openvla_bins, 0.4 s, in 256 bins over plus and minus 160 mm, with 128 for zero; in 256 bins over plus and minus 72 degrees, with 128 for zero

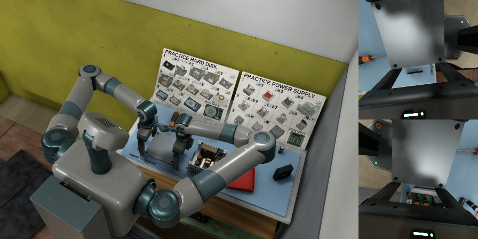R 12 181 1686, -4 63 78, 39 -70 59, 118. L -150 125 1724, -4 63 78, -39 71 -59, 119. Base. Camera 1496, 4 -63 -78

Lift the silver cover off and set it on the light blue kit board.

128 130 130 128 128 128 235 128 130 130 128 128 128 237 128 128 128
